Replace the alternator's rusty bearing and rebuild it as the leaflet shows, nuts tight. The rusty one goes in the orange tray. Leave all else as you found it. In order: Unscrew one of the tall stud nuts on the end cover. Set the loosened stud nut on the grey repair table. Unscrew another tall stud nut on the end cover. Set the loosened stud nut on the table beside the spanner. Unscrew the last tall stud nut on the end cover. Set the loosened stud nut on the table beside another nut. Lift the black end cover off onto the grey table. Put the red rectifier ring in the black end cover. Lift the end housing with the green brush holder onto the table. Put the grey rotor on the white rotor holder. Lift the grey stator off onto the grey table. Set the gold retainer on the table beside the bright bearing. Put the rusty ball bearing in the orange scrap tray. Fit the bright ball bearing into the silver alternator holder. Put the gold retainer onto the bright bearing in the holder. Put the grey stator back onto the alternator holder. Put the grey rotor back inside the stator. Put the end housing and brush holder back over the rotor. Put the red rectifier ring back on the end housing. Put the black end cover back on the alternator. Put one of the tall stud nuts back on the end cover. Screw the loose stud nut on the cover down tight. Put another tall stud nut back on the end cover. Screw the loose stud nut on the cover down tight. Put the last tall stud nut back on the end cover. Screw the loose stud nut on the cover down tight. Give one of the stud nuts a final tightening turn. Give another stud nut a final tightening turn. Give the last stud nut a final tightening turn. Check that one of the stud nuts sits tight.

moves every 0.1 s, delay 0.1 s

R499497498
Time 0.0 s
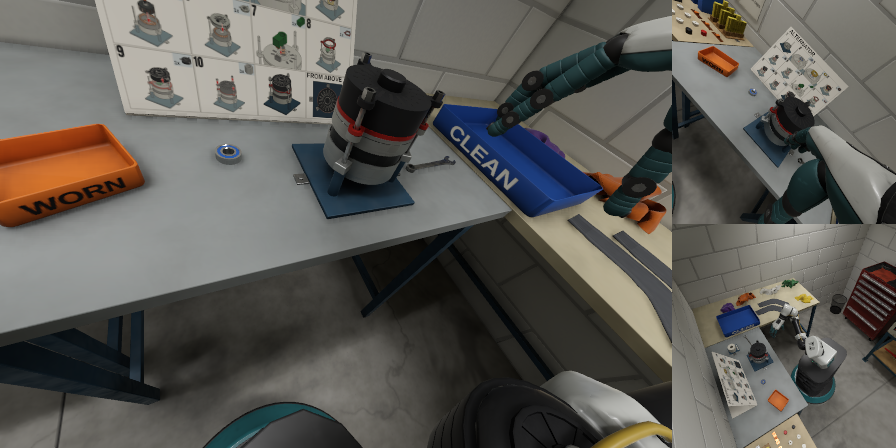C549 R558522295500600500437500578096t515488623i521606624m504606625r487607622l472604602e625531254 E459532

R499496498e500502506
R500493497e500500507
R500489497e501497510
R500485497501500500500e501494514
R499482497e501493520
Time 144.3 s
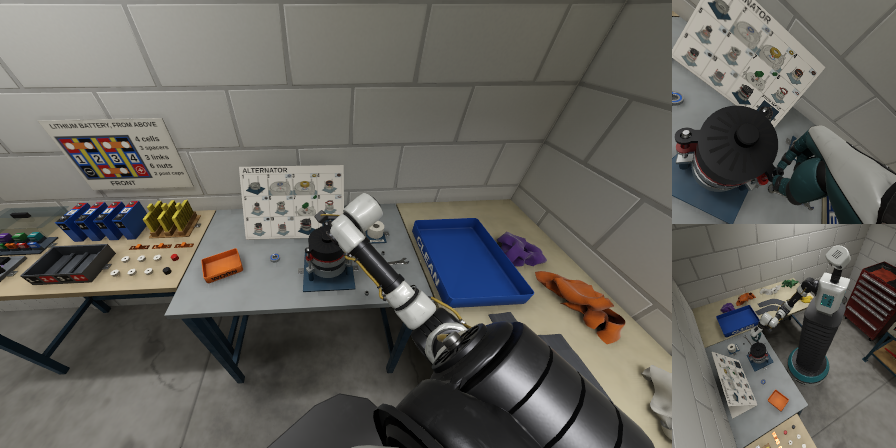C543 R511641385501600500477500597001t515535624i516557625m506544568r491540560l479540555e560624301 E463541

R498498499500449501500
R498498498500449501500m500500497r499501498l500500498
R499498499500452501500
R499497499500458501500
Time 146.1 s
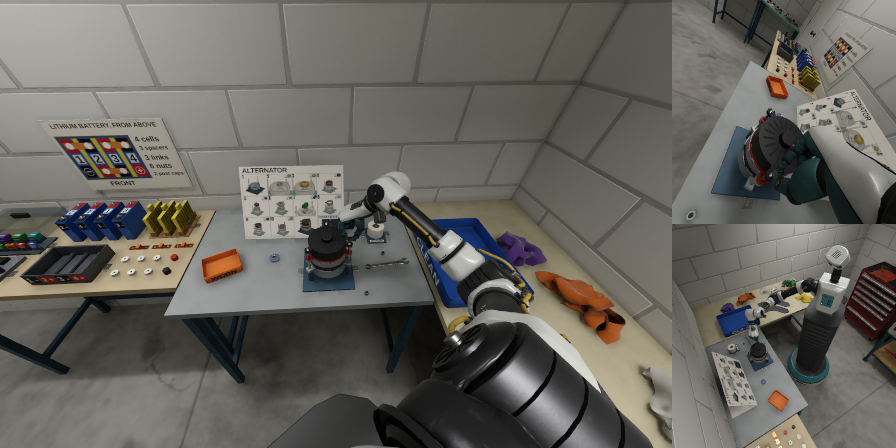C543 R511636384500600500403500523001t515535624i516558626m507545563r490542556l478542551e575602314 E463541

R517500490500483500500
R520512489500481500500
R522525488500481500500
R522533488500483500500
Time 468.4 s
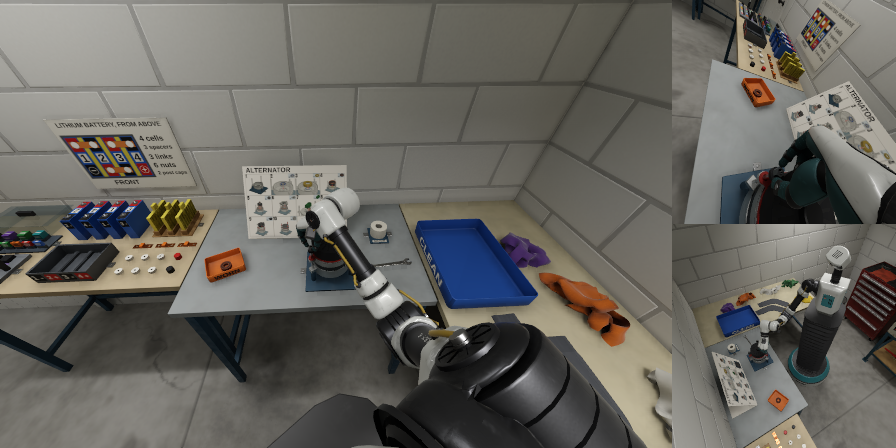C543 R479642378501600500408501538007t515531624i515563626m507543571r491540562l479539556e537624309 E463541

R499497499499447501500m500500502r500500502l500500502
R498497499500458501500m500500502r500500502
R499497498500474501500r500500502l500500501
R500497497500488500500l500500501
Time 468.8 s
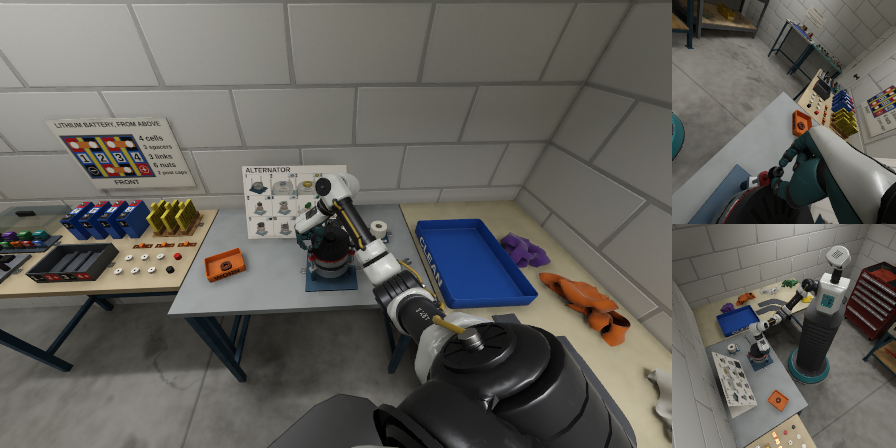C543 R479642378500600500404500473007t515531624i515563626m507543574r490540565l479539558e531615318 E463541

hold
R500498498
hold
hold
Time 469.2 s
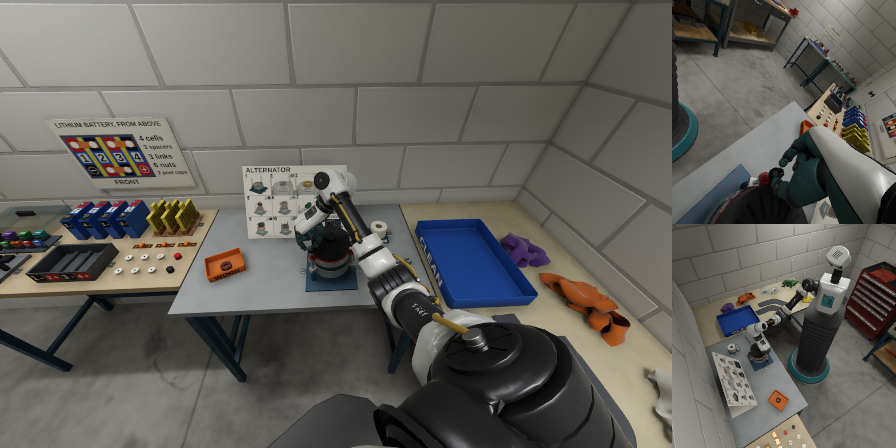C543 R479641378500600500406500467007t515531624i515563626m507543574r490540566l479539559e530615319 E463541

Ri500498500
R499499499t500504500i501494500
R499499499500501500500
Rt500504500i501494500
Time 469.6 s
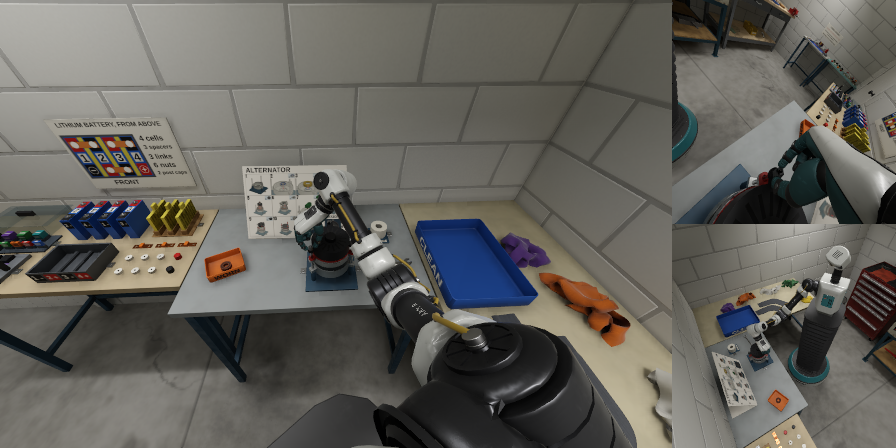C543 R479642378500600500405500468003t515533624i516559626m507543574r490540566l479539559e530615319 E463541

R500498498500503500500t500501500i500497499
R500498498500513500500t500506498i501493497m500500499r500500499
R500498499500525500500t501512496i502488495m500500497r500500497l501501498
R501499499500540500500t501515495i502486495
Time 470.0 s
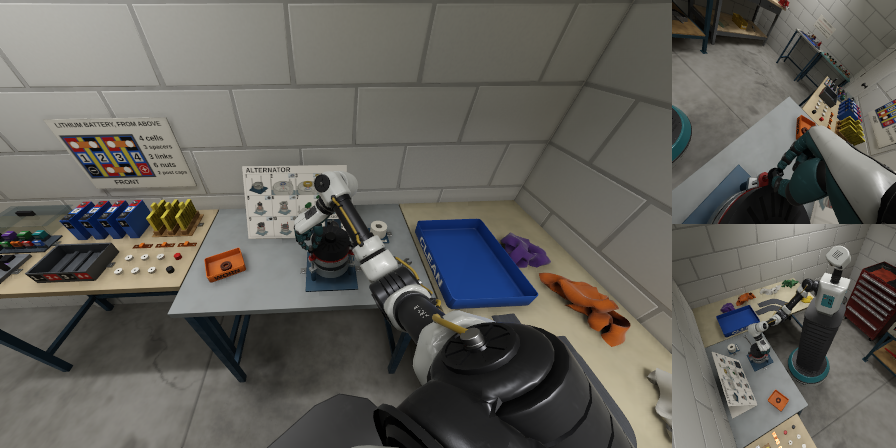C543 R479642378500600500401500485002t515533624i516557625m507543573r490540565l479539559e534617316 E463541

R501498499501551500500t502514495m500500497r500500497l501501497
R501498499501557500500m500500497r500500497
R500498499500557500500m500500497l500500498
R500498499500557500500t502512496i503485494m500500497r500500497l500500498
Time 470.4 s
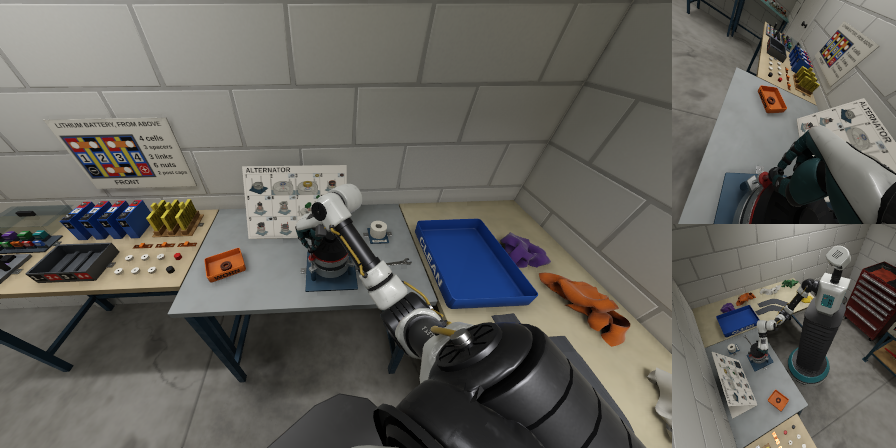C543 R479642378500600500417500556001t515535624i516558626m507544569r490540561l479540556e535627304 E463541

R500498499500556500500
R500498499500557500500t502513496i502486495m500500497r500501497l500501498
R500498498500557499500
R500498498500558499500m500500497r500501497l500501498
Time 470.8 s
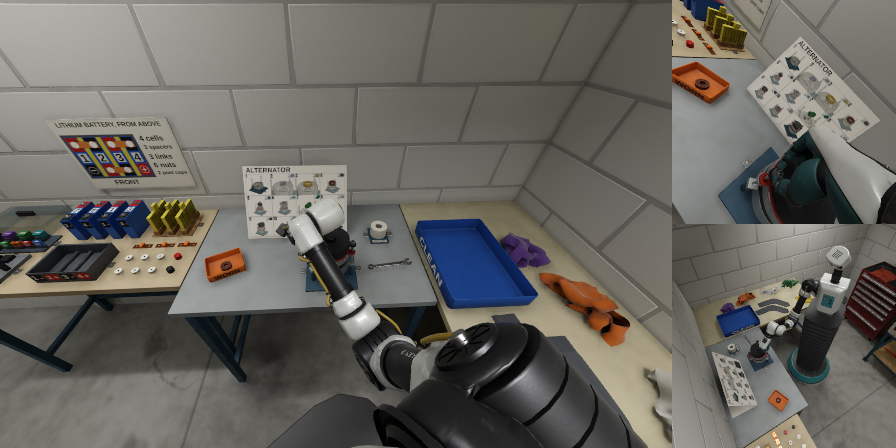C543 R480642378499600500481500598001t515534624i516557625m507544566r490541558l478541553e517632293 E463541

R500498498500558499500t502512496i502488496
R500498498500527498500t501506498i501494498m500500499r500500499
R499498499500482498500t500499500i500501500m500500502r500500501l500500501
R500498499500451499500t500497500i500502500m500500502
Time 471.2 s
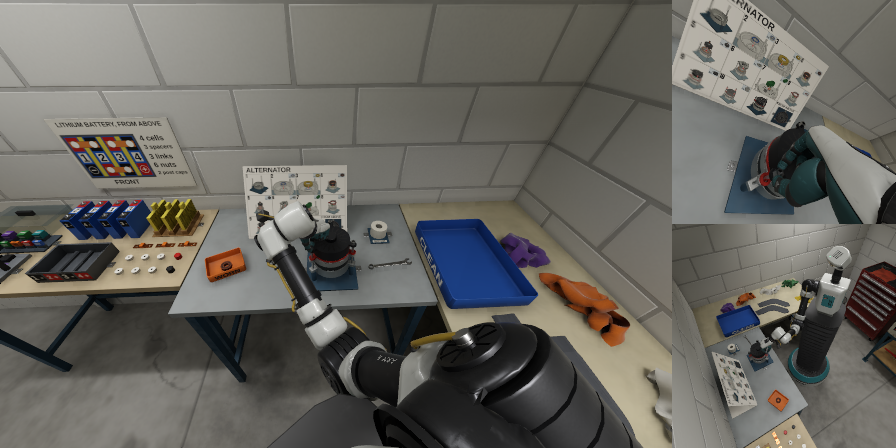C543 R480642378500600500516500599002t515533624i516558626m507544565r490541557l478541552e509631291 E463541

R500498499500442500500t500497500i500503500
R499498499500443500500r500500501
R498498499500444500500
R497498498499443500500t500501500
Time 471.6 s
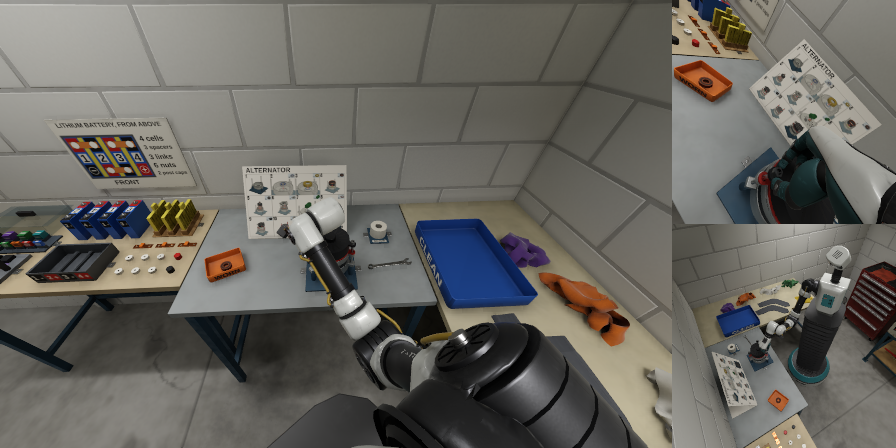C543 R479642379501600501442500581007t515530624i516560626m507544567r490541559l478541553e527631298 E463541

R498499498499442500500i500502500m500500501r500499501l500500501
R499498498499442501500m500500502r500500502l501499504
R499498498499441501500i499502500r500500502l500499503
R499497498499444501500t500504500i500495500m499500507r500499506l501498505
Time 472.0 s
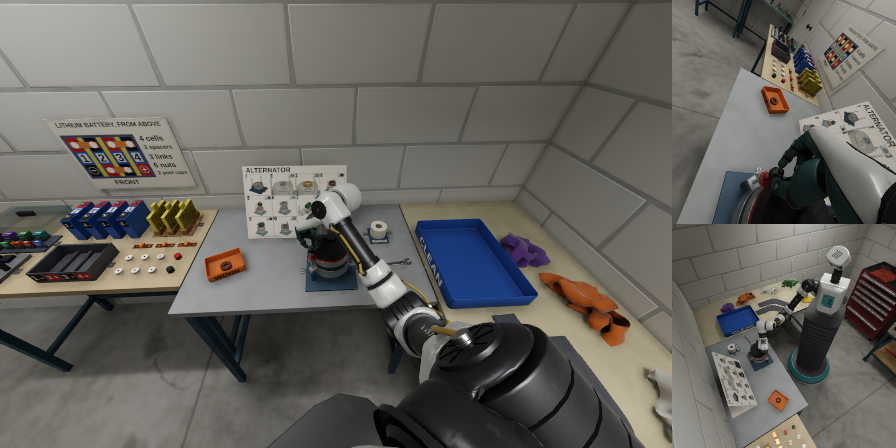C543 R479642378501600500401501514007t515531624i516562626m507544568r490541560l478540556e537622311 E463541

R499497498500455501500i500495500
R499497499500474501500t500504500i501494500
R500498498500499501500t500501500i501497499
R500498498500523500500t500507498i501493497m500500498r500501499l500501499
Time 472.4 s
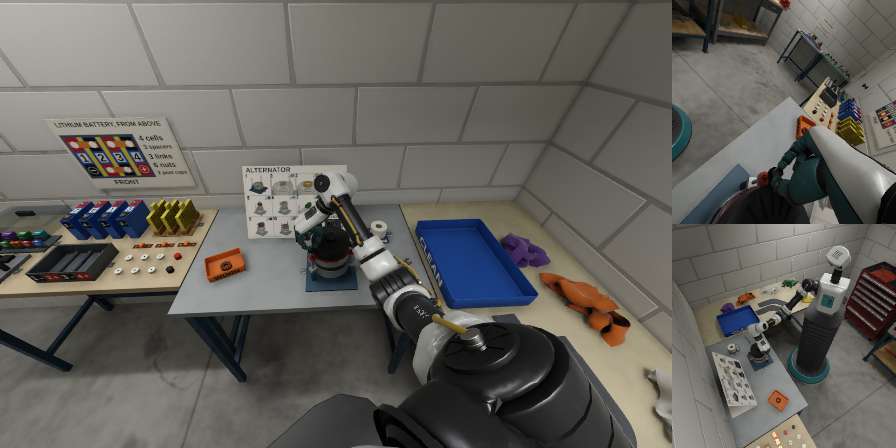C543 R479642378500600500403500476003t516533625i516558626m506544574r490540565l479539559e533616317 E463541

R501498498500544500500t501513495i502488495m500500497r500500497l500500497
R501498499500554500500t502514495i502487495m500500497l501500497
R500498499500558500500i502486495m500500497r500500497l501500497
R500498499500558500500m500500497r500500497l501501497
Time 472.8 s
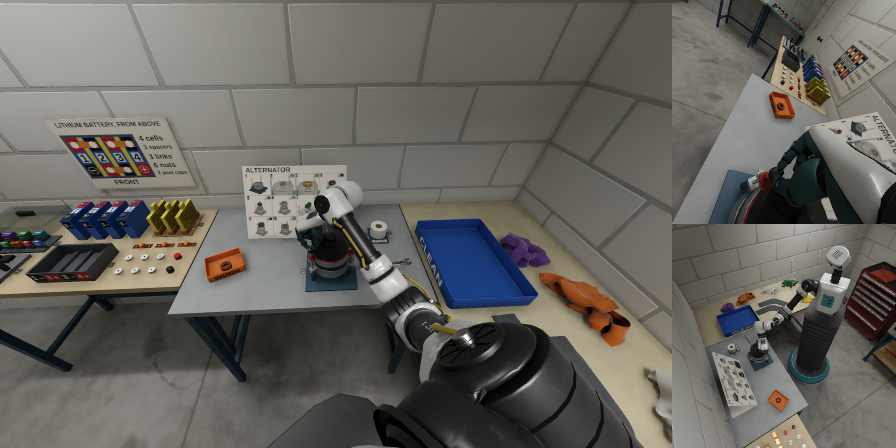C543 R479642378500600500409501542001t515535624i516558625m506544571r491540562l479539556e537625307 E463541

R500497499501557500500m500500497
R500497498501556500500m500500497r500500497l500500498
R500498498501555499500t502513496m500500497l500500498
R500498498500557499500
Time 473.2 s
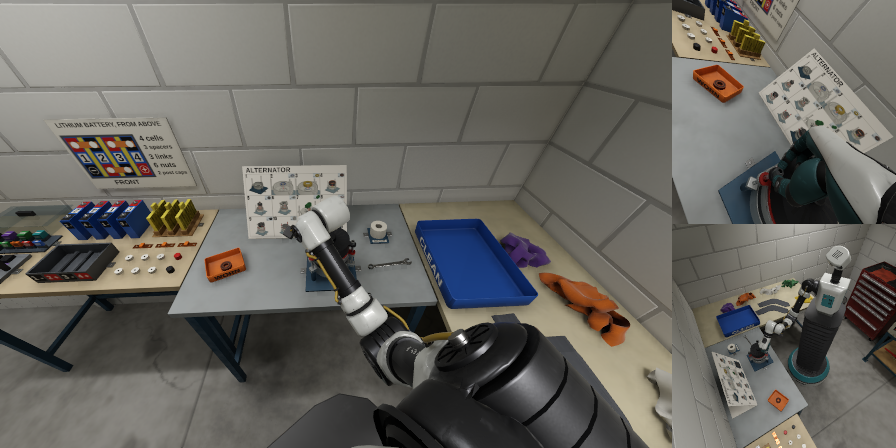C543 R480642378499600500465500594001t515534624i516557625m506544567r491540559l479540553e521632294 E463541

R500497498500559499500i502487495m500500497r499501498l500501498
R500497498500555499500t502511497i502490497l500501499
R499497498500518499500t501504499i501496499m500500499r500501500
R499497499500474499500t500499500i500501500m500500502r501499501l500499501
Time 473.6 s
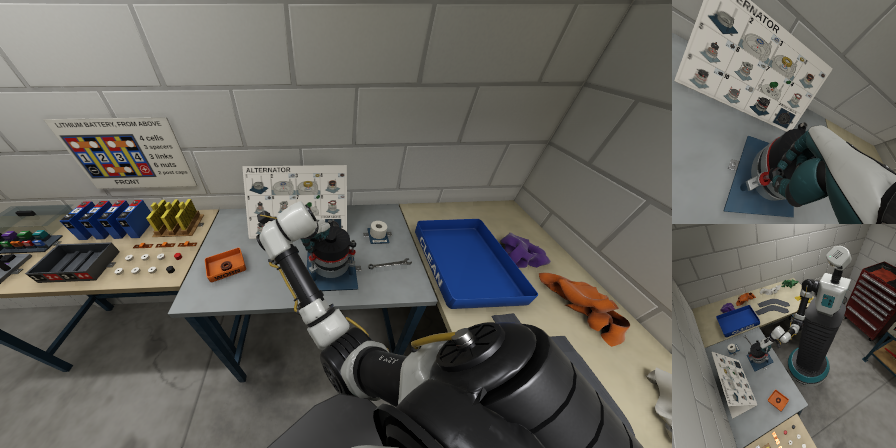C543 R480642378500600500526500596002t515534624i516558626m506544565r490541557l479541552e506630291 E463541

R500498499500448499500t500497500i499503500
R500498499501443500500
R499498499500443500500
R498498499500444500500
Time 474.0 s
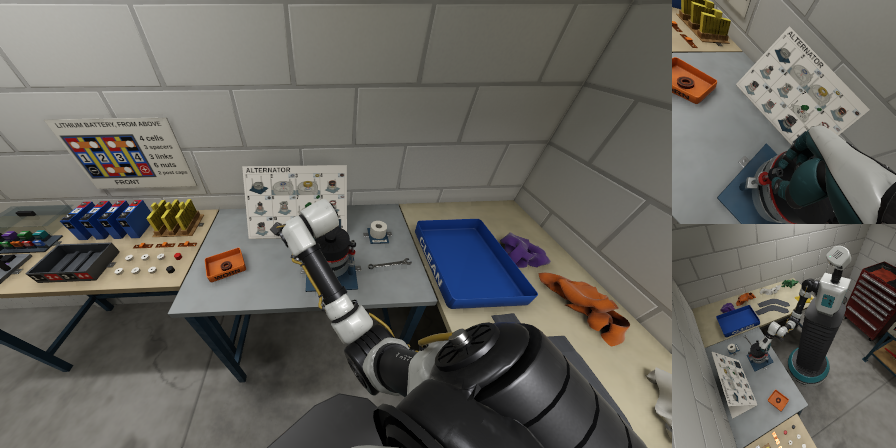C543 R480642379501600500455500589006t515531624i515561626m506544567r491540558l479539553e524632296 E463541

R497498498500443500500t500501500i500501500r500500501
R498498498499443501500m500500501l500500502
R499498498499442501500t501500500i500502500m500499503r499500503
R499498499499442501500t500499500m500498504r499500503l500501504
